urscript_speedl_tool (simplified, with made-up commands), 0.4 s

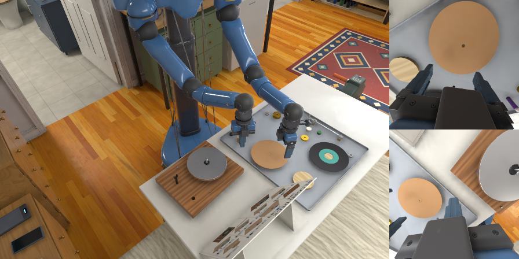R 152 971 805, 1 99 -11, -100 0 -8, 0. L 351 1032 824, 0 100 0, -8 0 100, 94. Base. Camera 1109, -5 73 68, 100 6 0

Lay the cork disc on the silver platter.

right: speedl(in_tool([0.000, 0.000, 0.000, 0.00, 0.00, 0.00]), a=5)
right: rq_move(255)
left: speedl(in_tool([0.000, 0.000, 0.000, 0.00, 0.00, 0.00]), a=5)
left: rq_move(0)
set_base([0.004, 0.004, 0.058])
